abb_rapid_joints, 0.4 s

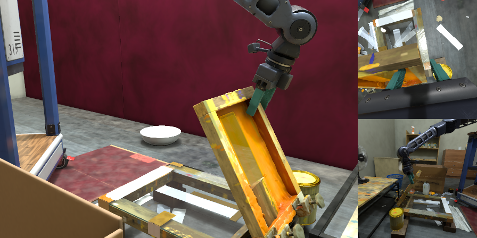R joints 34 108 54 33 126 -73 -145, 944 -332 254, -27 24 -93, 68 73 -1, 64. Camera 638 -1156 451, 11 96 -26, 99 -12 0
MoveAbsJ [33.7,107.7,54.0,32.8,125.8,-73.1,-145.0], vmax, fine, tool0;
g_MoveTo 63.9;

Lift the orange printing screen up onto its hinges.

MoveAbsJ [39.5,98.8,50.7,50.8,120.2,-62.3,-134.4], vmax, fine, tool0;
